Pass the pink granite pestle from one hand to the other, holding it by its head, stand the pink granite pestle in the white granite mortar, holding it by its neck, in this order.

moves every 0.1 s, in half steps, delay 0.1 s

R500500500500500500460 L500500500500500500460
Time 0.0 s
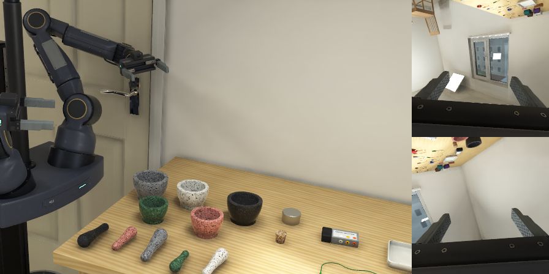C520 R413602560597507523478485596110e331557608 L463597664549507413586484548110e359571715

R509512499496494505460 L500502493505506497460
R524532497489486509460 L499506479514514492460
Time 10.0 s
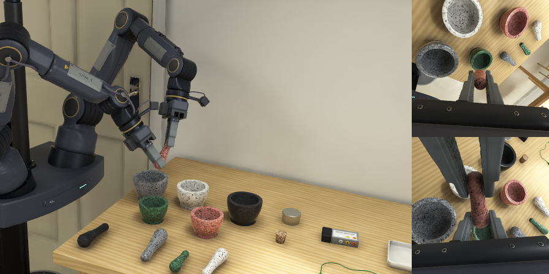C520 R478650601560580496538467414030e384563571 L482637608489590457529462412019e443563693

hold
hold
R499498498500500500520
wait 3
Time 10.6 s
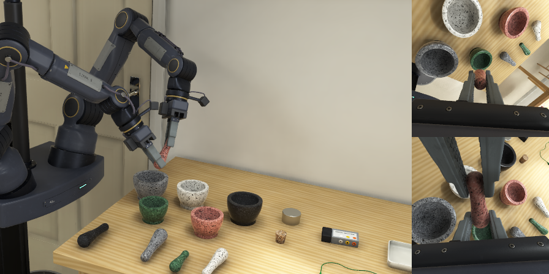C520 R478650601560580496538467414035e384563571 L482638608489590457530462412019e443563693

R497500502 L498498501
hold
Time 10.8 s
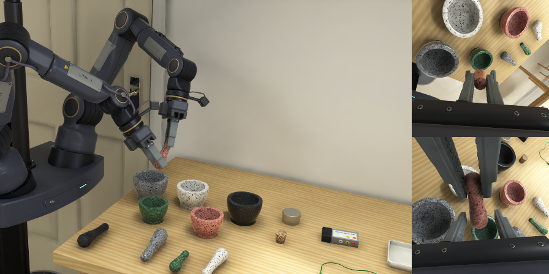C520 R478650601560580496538467414050e384563571 L482638608489590458529462412019e443563693

R494496501499500498516 L503500505
R489488502 L513502513
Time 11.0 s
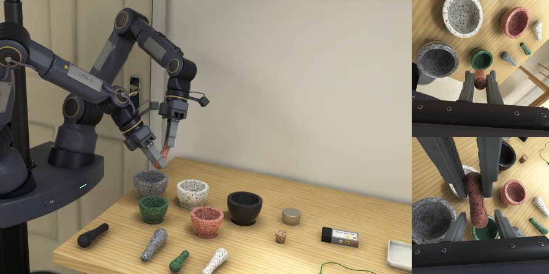C520 R478650601560580495538466414064e384563571 L483638608489590458529462412019e443563693

R478472502 L532508525498492497500
R463452501 L552518539497482488500
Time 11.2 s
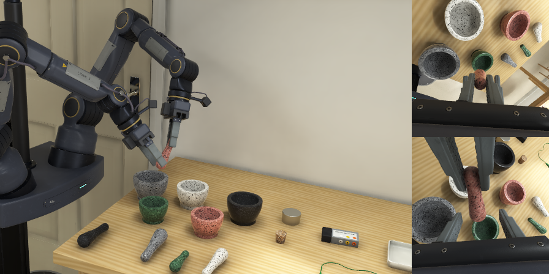C520 R476648601560580495538466414066e381562571 L486639611491590457531461413019e443563694

R453438503 L564530547497474483500
R449436505 L563538546496472482500
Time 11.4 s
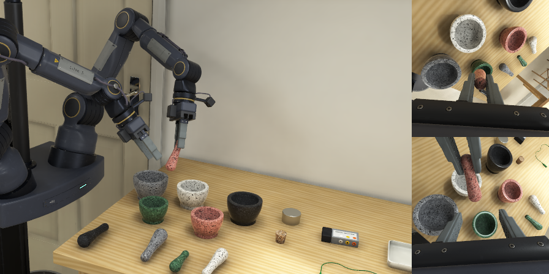C520 R471641602561579495538466414066e373560570 L493642616501589455537458417019e442563696

R455442504 L555540539497474483500
R463452501 L542534530498478485500
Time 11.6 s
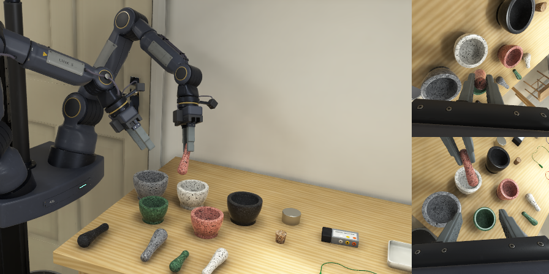C520 R466634602561579495538466414066e366558570 L500647620511588455542455421019e442563697

R477470500 L526522519499486491500
R489488502
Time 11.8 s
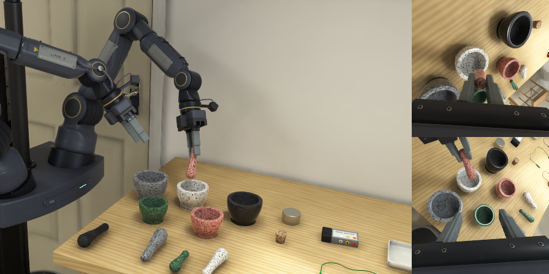C520 R463631602561579495538466414066e364558570 L503650622516588455545453424019e442563697

L499500503
hold
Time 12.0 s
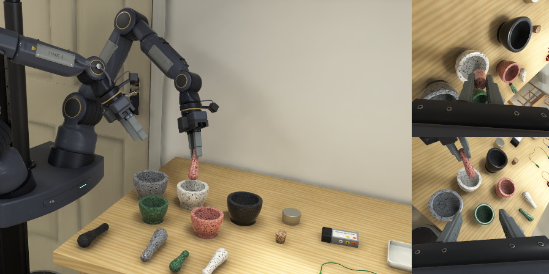C520 R463630602560580495538466414066e362558570 L503650623517588455545453424019e442563697

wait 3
L497496499
hold
R497498499
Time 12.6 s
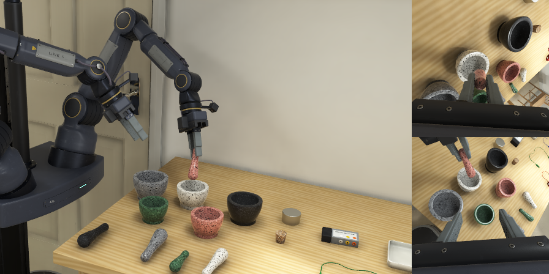C520 R463630602560580495538466414066e362558570 L503650623517588455545453424019e442563697

hold
hold
L499518498499498498500
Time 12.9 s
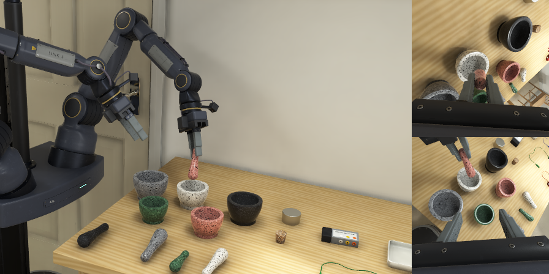C520 R463630602560580495538466414066e362558570 L503650623517588455545453424019e442563697

L500540500501498497500
L498552501501498497500
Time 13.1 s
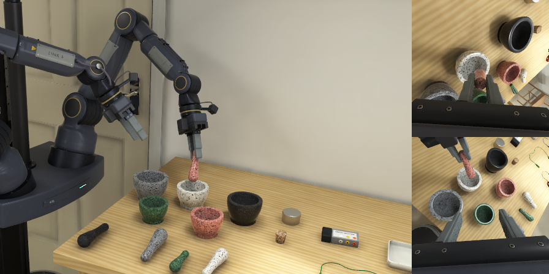C520 R463630602560580495538466414066e362558570 L504654623518588456545452425019e444564696

L498554501
L498548501
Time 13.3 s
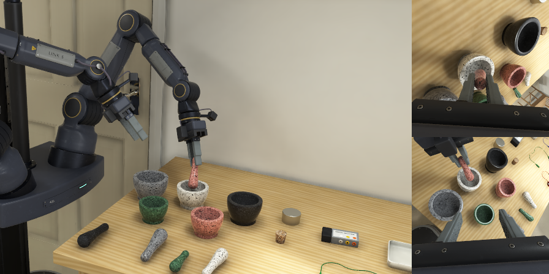C520 R463630602560580495538466414066e362558570 L504661623519588456545452425019e446565694

L498536501
L498524501
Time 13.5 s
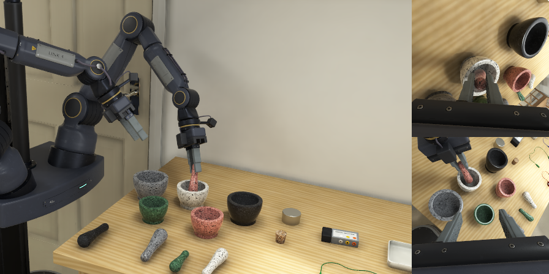C520 R463630602560580495538466414066e362558570 L504665623519588456545452425019e449566693

L498512501
L497506499
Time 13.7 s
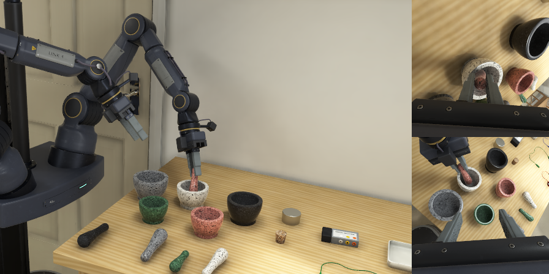C520 R463630602560580495538466414066e362558570 L504667623519588456545452425019e449567693

L497500499
hold
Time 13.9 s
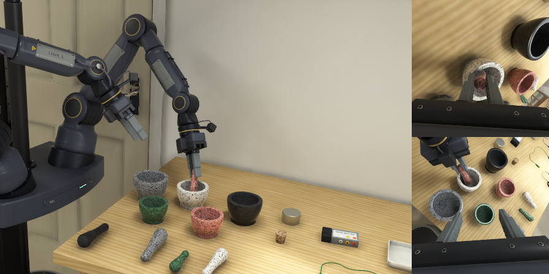C520 R463630602560580495538466414066e362558570 L504667623519588456545452425019e450567693

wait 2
L498500501
L498504501
L498498501
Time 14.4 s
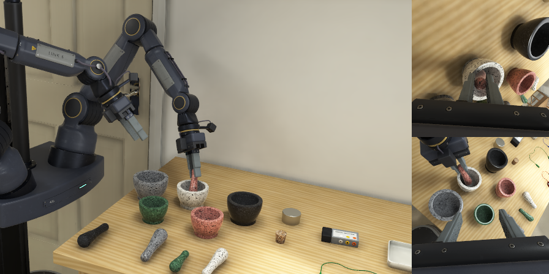C520 R463630602560580495538466414066e362558570 L504667623519587456545452425019e450567693

hold
hold
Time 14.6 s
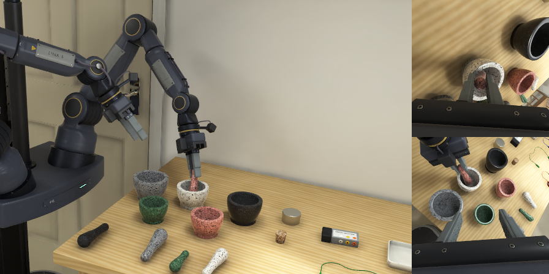C520 R463630602560580495538466414066e362558570 L504667623519588456545452425019e450567693

hold
hold
hold
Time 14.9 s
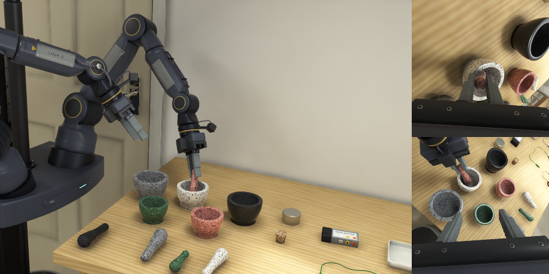C520 R463630602560580495538466414066e362558570 L504667623519588456545452425019e450567693

L497498499500500500520
hold
hold
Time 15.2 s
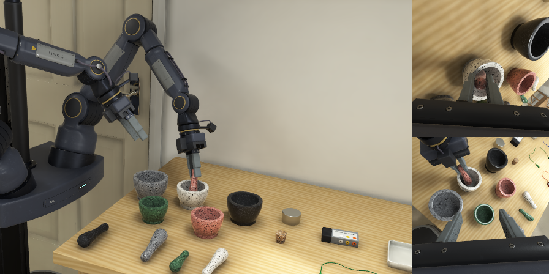C520 R463630602560580495538466414066e362558570 L504667623519588456545452425026e450567693

L498498501499500498500
hold
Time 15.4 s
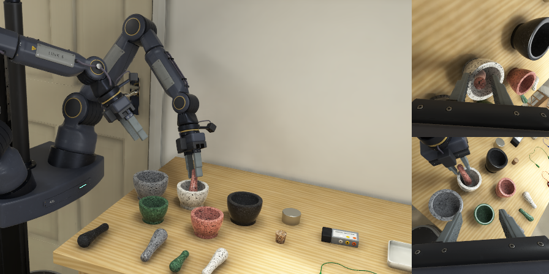C520 R463630602560580495538466414066e362558570 L504667623520587456545452425039e450567693

L497494502
L494486506
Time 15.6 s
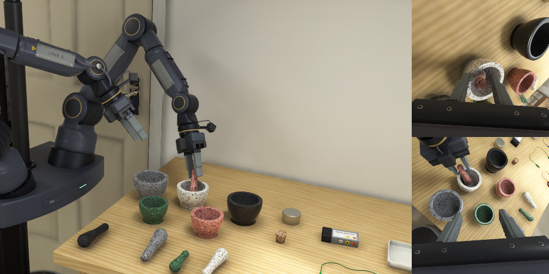C520 R463630602560580495538466414066e362558570 L504667623520587455545452425039e449567693

L491466515
L488444526500500500520
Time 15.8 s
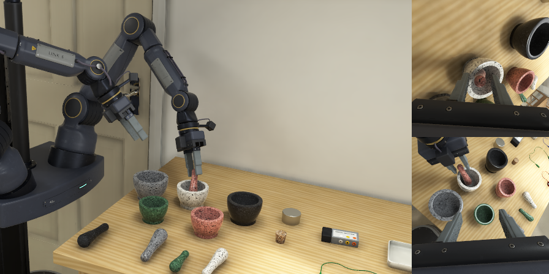C520 R463630602560580495538466414066e362558570 L503664624520587455545452425039e447566695

L485428533
L484424531
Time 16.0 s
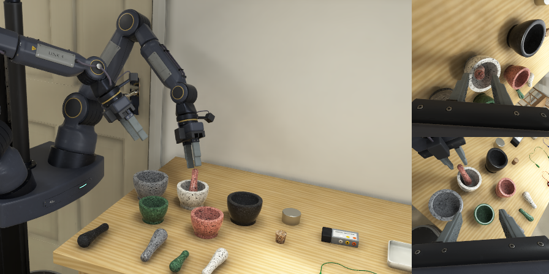C520 R463630602560580495538466414066e362558570 L501656628520587455545451425047e441563699

L486422527
L487422524
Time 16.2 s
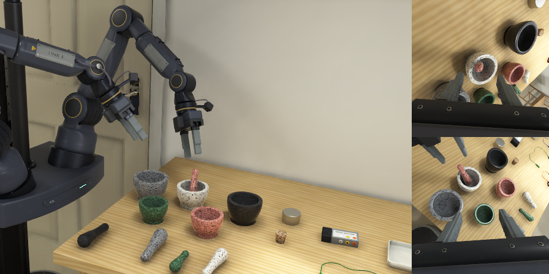C520 R463630602560580495538466414066e362558570 L500648631520587455545451425059e435561702

L488430522
L489446516
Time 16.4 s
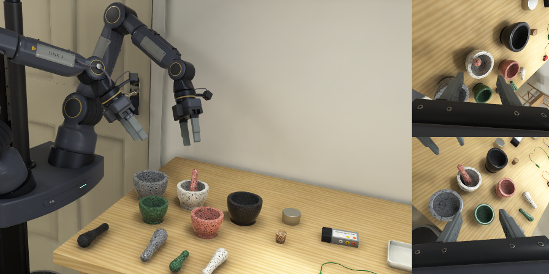C520 R463630602560580495538466414066e362558570 L499641633520587455545451425059e432560704

L495466510
hold
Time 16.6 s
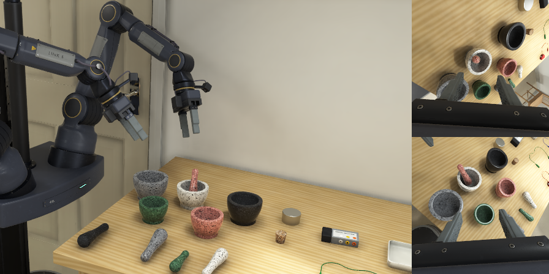C520 R463630602560580495538466414066e362558570 L498636635520587455545452425059e428559706

hold
hold
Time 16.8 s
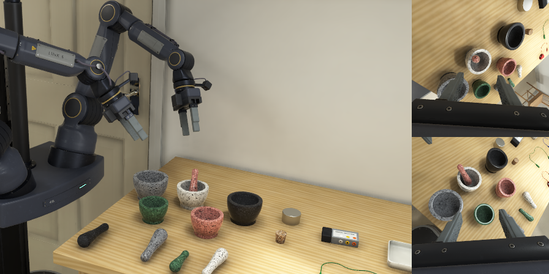C520 R463630602560580495538466414066e362558570 L498636635520587455545452425059e428559706

hold
hold
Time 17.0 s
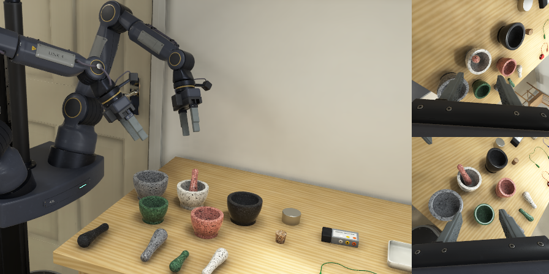C520 R463630602560580495538466414066e362558570 L498636635520587455545452425059e428559706

hold
hold
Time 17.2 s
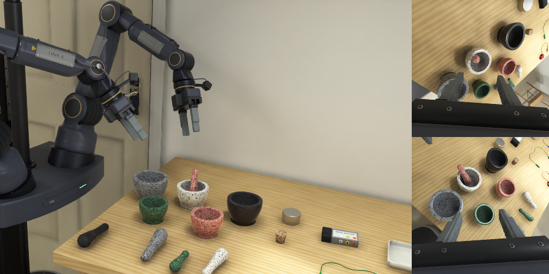C520 R463630602560580495538466414066e362558570 L498636635520587455545452425059e428559706

hold
hold
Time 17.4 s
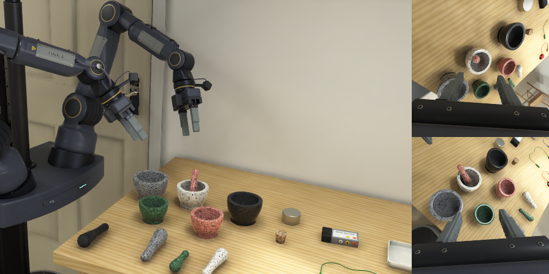C520 R463630602560580495538466414066e362558570 L498636635520587455545452425059e428559706

hold
